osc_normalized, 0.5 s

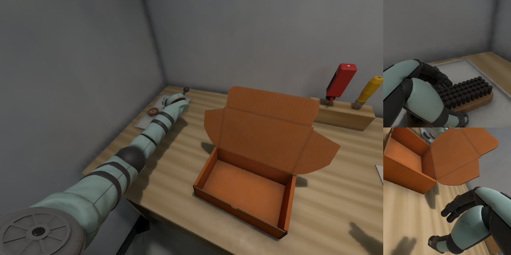R 437 -225 128, 9 15 -98, 57 80 17, 35, tips 13 16 104, 17 63 106, 3 63 105. L 712 509 21, 66 15 -74, 13 -99 -8, 44, tips 13 -10 105, 18 -67 105, 3 -67 105. Base. Head 30 33. Camera 200 44 516, 57 42 -71, 49 -87 -12

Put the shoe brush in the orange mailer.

[0.000, 0.000, 0.000, 0.000, 0.000, 0.000, 0.14, 0.000, 0.000, 0.000, 0.000, 0.000, 0.000, 0.000, 0.000, 0.000, 0.000, 0.000, 0.000, 0.000, 0.000, 0.000, 0.13, 0.001, -0.012, 0.000, 0.000, 0.026, 0.000, 0.000, 0.021, 0.002, 0.000, 0.000, 0.000, 0.000, 0.000]
